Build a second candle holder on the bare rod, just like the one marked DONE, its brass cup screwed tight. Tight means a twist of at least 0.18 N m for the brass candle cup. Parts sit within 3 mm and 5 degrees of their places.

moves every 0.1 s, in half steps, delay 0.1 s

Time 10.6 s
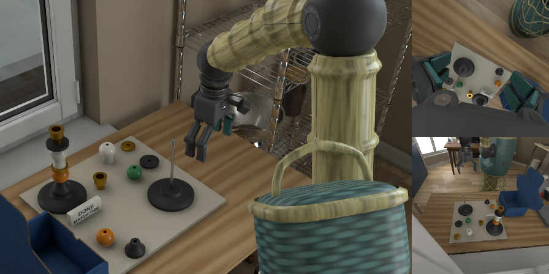C537 R521721541500600500448500415112e557592451

hold
R488514492500502500500e470504495
R470536483499504498500e433510493
R455552475494526492500e394520498
R450560471487556486460e364534502
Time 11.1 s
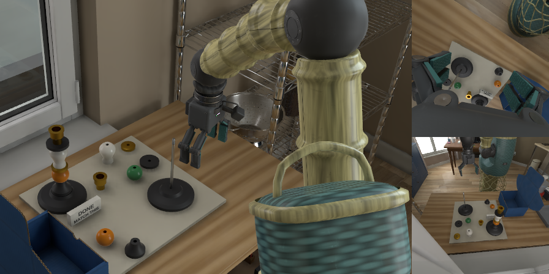C537 R517726539501600499444500417112e550593450

R454558472482576484500e362546510
R459552476479580486500
R462544479477580487500
R466542480476580491500
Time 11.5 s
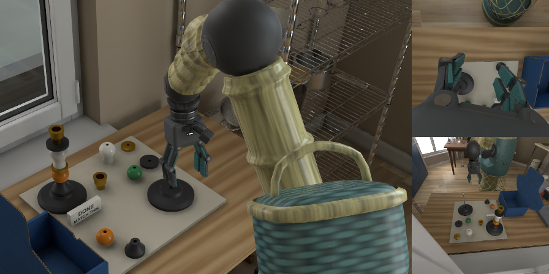C537 R507738533508598482409500459072e522602452

R466542480474582497500
R468540480473582500500
R468538482474580505500e494524550
R468538482474580509500e506516550
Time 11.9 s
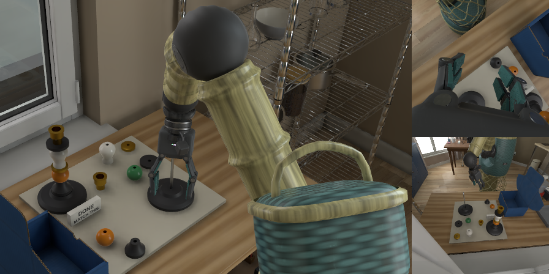C537 R500747529493592462402501520072e511611461

R466538482477582514500e523508548
R467540484479582517500e537502546
R465542484482580520500e547500547
R461546483485582523500e556496550
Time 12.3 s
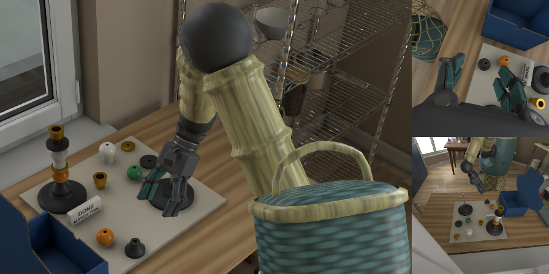C537 R492756525460583461431501573072e514614471

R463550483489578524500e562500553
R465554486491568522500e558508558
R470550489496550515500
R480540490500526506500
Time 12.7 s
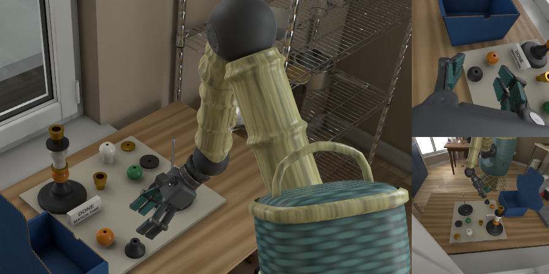C537 R484768522432572484478501598072e525615483

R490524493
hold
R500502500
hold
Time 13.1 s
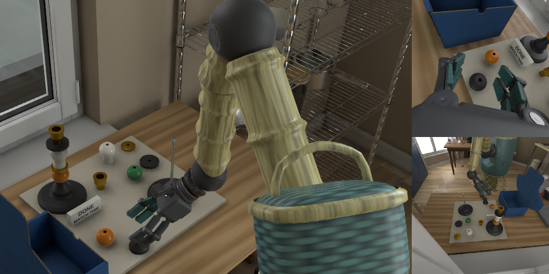C537 R482772522430571489485500599072e526618488

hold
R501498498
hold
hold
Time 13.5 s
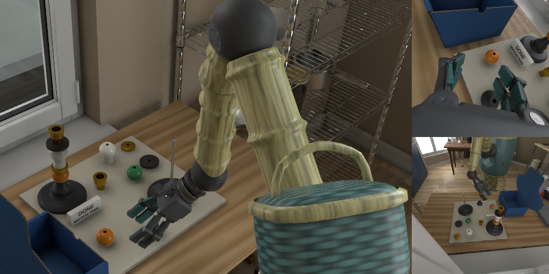C537 R482772521430571489485500599072e526618488

hold
R515496519500506500500
R532494541499512502500
R540494555499520502500e524500517
R541498560502524501500e517502513
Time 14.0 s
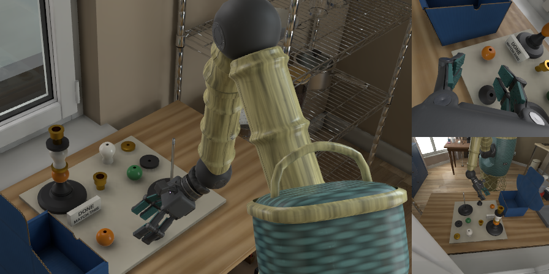C537 R485772526430571492489500599072e529618490

R528502546502518499500
R519504528
R509504513500504500500
hold
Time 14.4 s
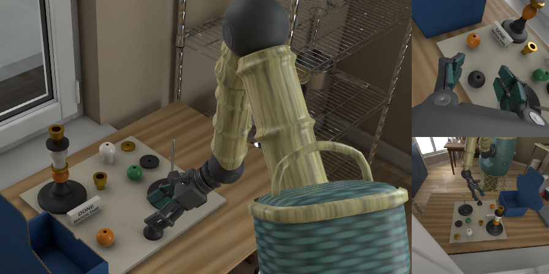C537 R492772536429571501501500600072e532618493

hold
hold
hold
hold
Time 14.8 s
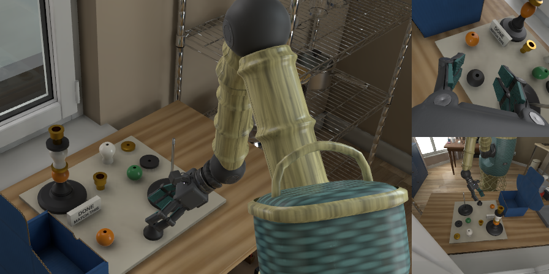C537 R492772536429571502503500600072e533619493

R494518500
R487538501
R484550499e477538535
R484550499e476538533
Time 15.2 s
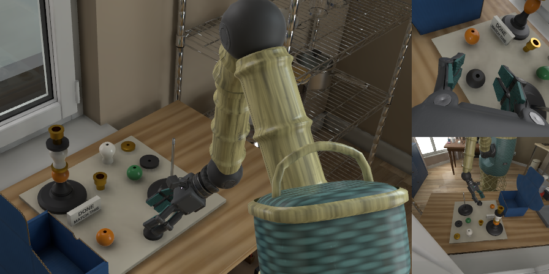C537 R491778536429571502503500600072e531622496

R488536497e483530524
R494520498
R498506499
hold
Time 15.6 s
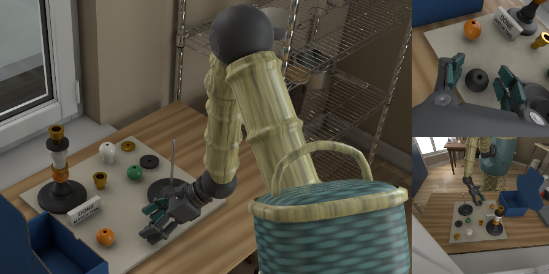C537 R488785536429571502503500600072e528628502

hold
R500500500500500500460
R500500500500500500460
R500500500500500500460
R500498500500500500460
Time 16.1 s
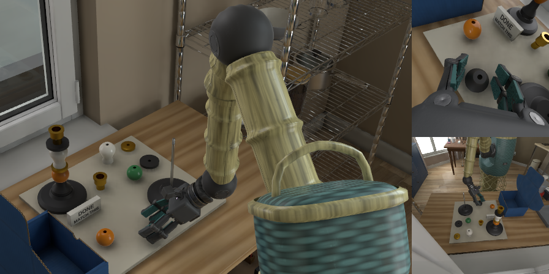C537 R488785536429571502503500600051e528628502

R500498500500500500490
R500498500500500500490
R501498498500500500490
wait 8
R504470499
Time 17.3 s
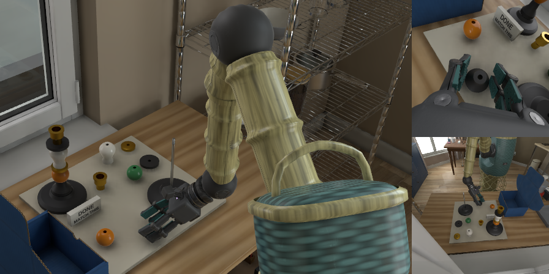C537 R488785536429571502503500600051e528628502

R513440504
R528412510502502501500e533438443
R541400518500506500500e538434434
R547398530500510500500e540436433
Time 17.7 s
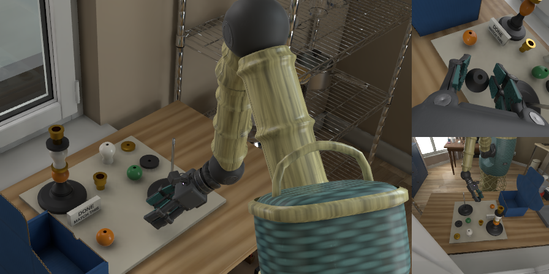C537 R493771538429570503504500600051e532620495

R551402540500510500500e539444436
R548406549500512500500e531456442
R543410558500512500500e523464450
R538414569500512500500e515476463
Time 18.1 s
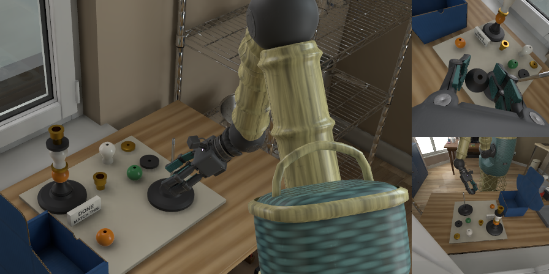C537 R504750548430570509512500599051e541608481

R532422578500512500500e509486478
R518434580500508500500e502496492
R510450574e496504507
R500470556502502501500
